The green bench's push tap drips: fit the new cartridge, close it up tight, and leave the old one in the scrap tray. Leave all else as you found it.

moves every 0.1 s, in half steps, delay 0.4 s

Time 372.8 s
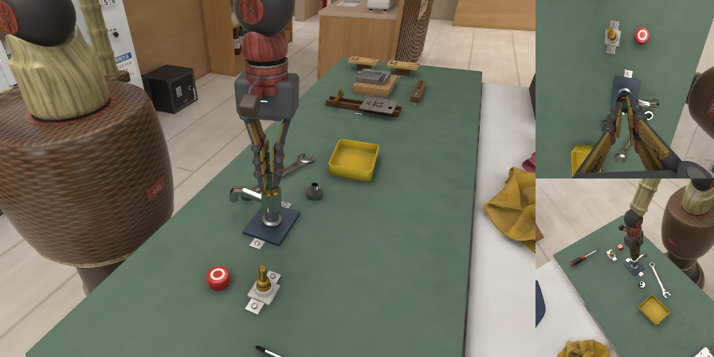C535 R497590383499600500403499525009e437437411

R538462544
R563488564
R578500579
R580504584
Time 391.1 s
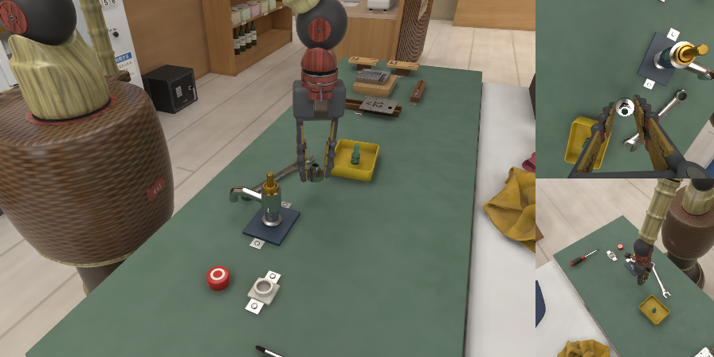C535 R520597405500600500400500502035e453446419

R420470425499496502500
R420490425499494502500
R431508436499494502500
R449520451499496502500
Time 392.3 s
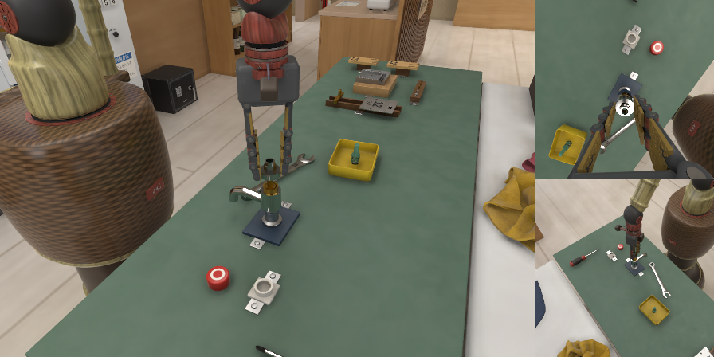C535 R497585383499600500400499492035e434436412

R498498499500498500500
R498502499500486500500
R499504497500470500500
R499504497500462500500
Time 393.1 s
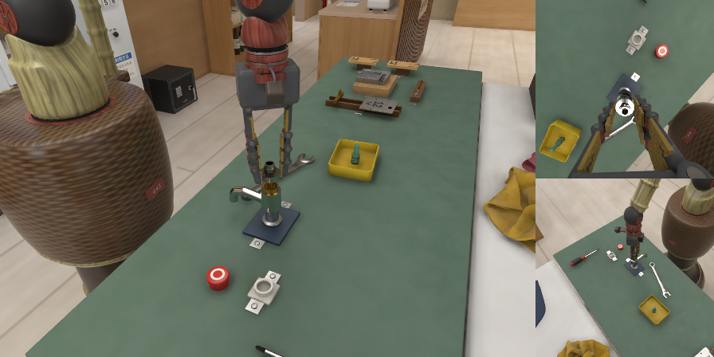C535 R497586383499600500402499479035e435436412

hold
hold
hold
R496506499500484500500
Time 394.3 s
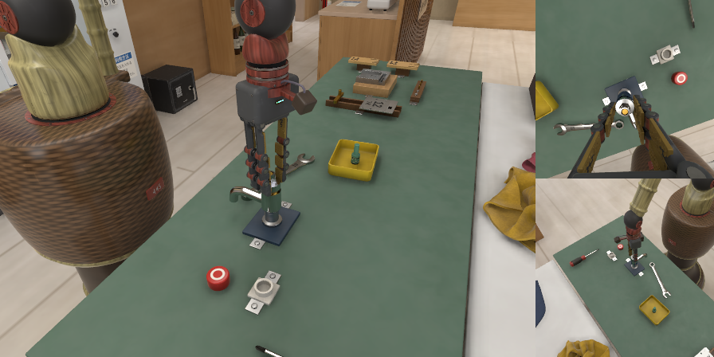C535 R497592383500600500431500428035e438439410

R499502497501616498500
R499502497501618498500
R499502497498618499500
R499502497498618499500
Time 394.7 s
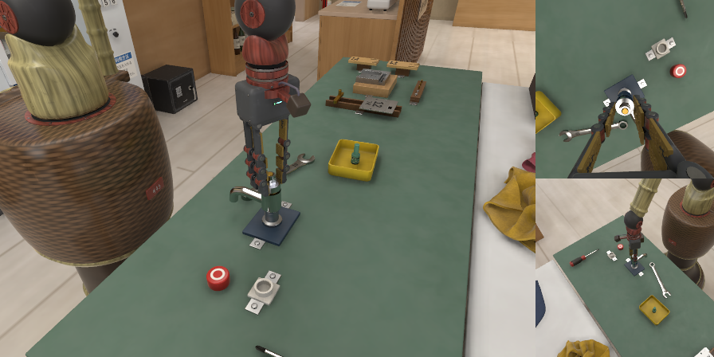C535 R497592383499600500408499460035e439439410

R499502497499618497500
R499502497501618498500
R499502497501616498500
R499502497499616497500
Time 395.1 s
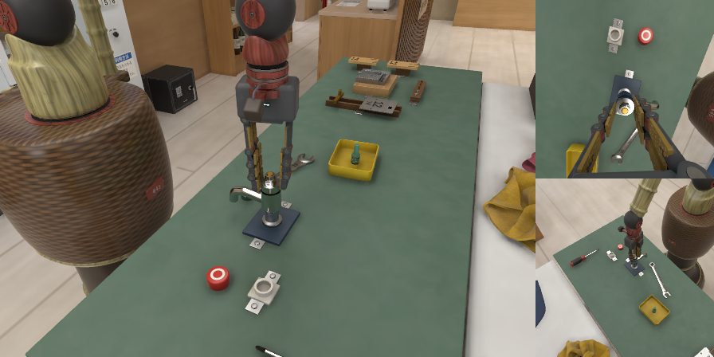C535 R497592383499600500405499530035e439439410

R499502497498618499500
R498502499498618499500
R498502499498618499500
R498502499499618497500
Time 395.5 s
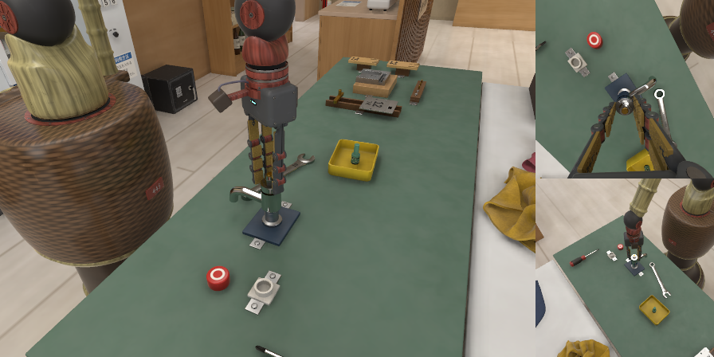C535 R497592383500600500466499594035e439439410

R498502499499618497500
R498502499498618499500
R498502499500616500500
R499502497500616500500
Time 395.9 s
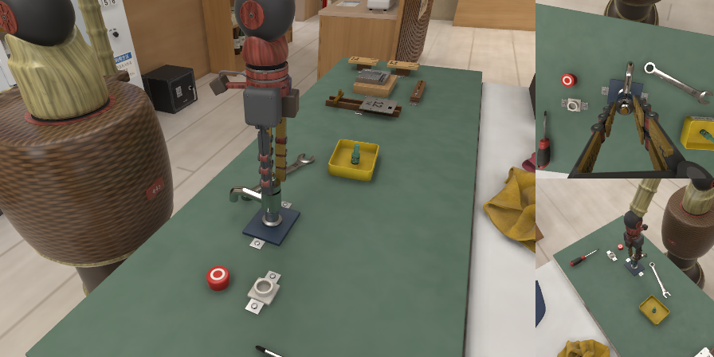C535 R497592383500600500546500589035e439439410

R499500497500618500500
R499500497498618499500
R499500497498618499500
R499500497500618500500
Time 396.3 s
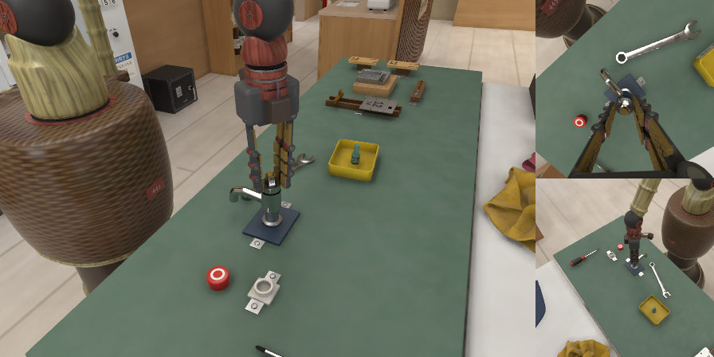C535 R497592383500600500596500527034e439439410

R499500497501618498500
R499500497498618499500
R499500497498618499500
R499500497498616499500
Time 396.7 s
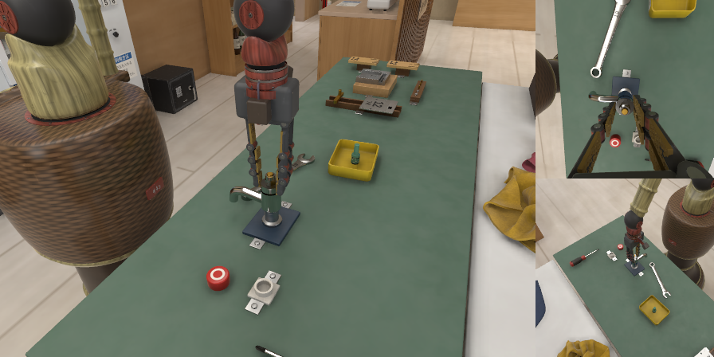C535 R497592383500600500585500448034e439439410

R499500497498610499511
R499500497498582499500
R499500497498548499500
R499500497498520499500
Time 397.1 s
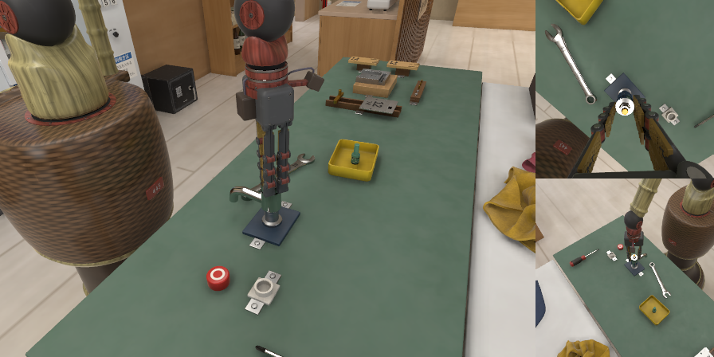C535 R497592383499600500520500402034e439440410

R499500497498508499500
hold
hold
hold
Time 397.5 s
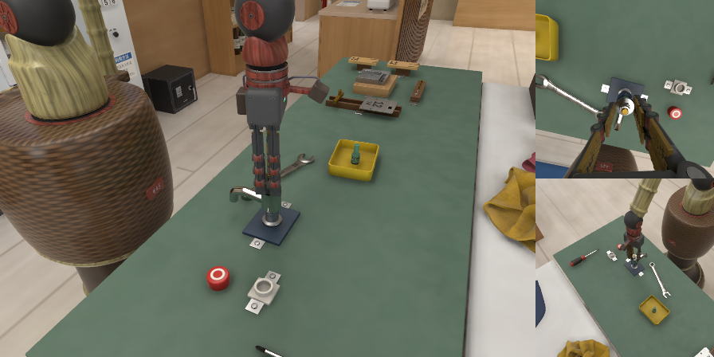C535 R497592383500600500481500402040e439440410

hold
hold
R498498499500458500500
R498496499500416500500
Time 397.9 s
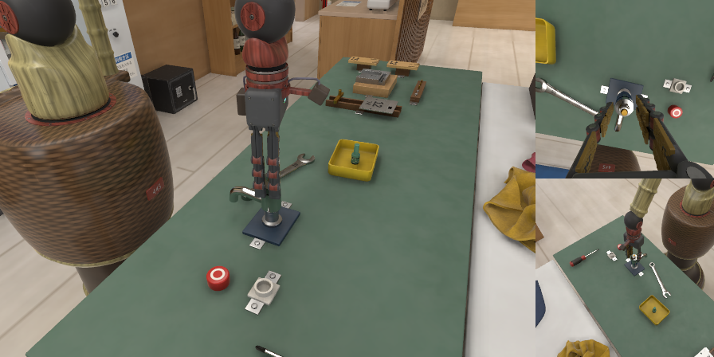C535 R497592383500600499480499402046e439440410

R498496499502394501500
R498496499502394501500
R498498499500394500500
R496498500500394500500
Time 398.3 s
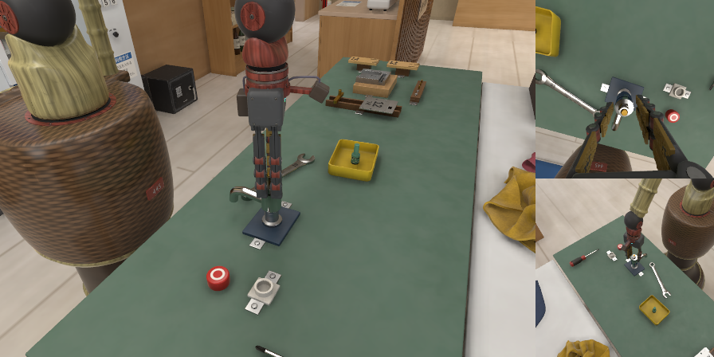C535 R497592383500600499508499400046e439440410

R496498500500392500500
R498496499500392500500
R498496499500394500500
R498496499502394501500
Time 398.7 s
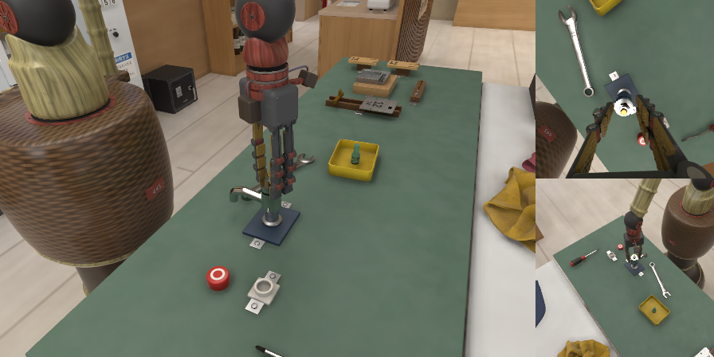C535 R497592383500600499574500433046e439440410

R498498499502394501500
R498498499500394500500
R498498499500394500500
R498496499500394500500
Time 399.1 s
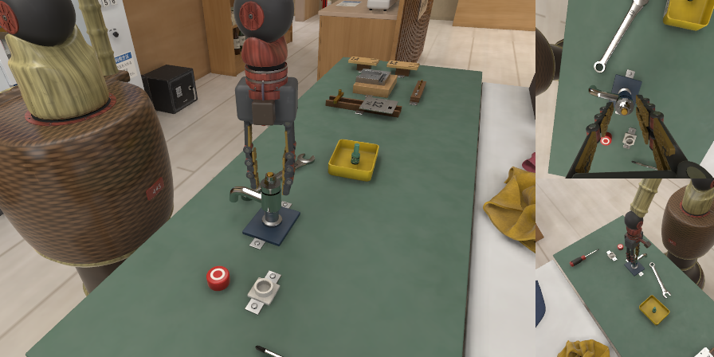C535 R497592383500600500600500503046e438439410

R498496499500394500500
R498498499500394500500
R498498499500394500500
R498498499500394500500
